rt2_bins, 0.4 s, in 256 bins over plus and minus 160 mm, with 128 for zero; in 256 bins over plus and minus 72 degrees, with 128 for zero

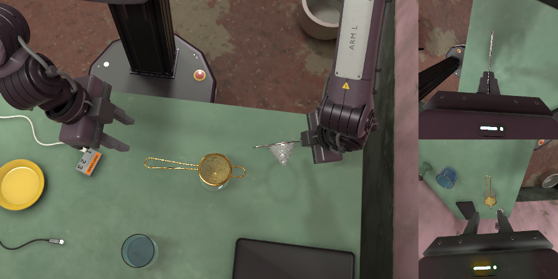R 442 131 1121, 3 49 -87, -100 -1 -4, 41. L 340 502 888, -15 -20 -97, 95 26 -20, 2. Camera 661 308 1891, -28 -3 -96, -12 99 1

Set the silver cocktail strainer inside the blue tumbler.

0 127 127 128 128 128 128 161 134 87 178 129 129 179 255
